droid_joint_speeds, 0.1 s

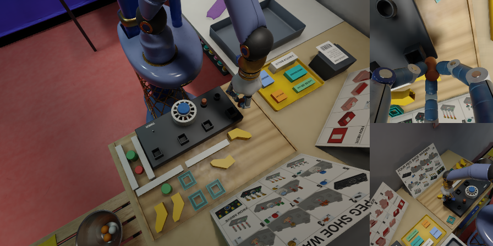R joints -43 20 -29 114 17 44 -34, 459 145 145, 7 6 -100, 78 62 9, 15, tips 0 -15 146, 14 8 146, -13 7 146. Torso joints 519. Base. Camera 670 -166 726, -37 14 -92, 48 87 -6

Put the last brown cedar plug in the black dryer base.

[-0.26, -0.70, -0.10, 0.86, -0.43, -0.28, 0.36, 1.00, 0.000, 0.000, 0.000, 0.000, 0.000, 0.000, 0.000, 0.000, 0.000, 0.000, 0.000, 0.000, 0.00]
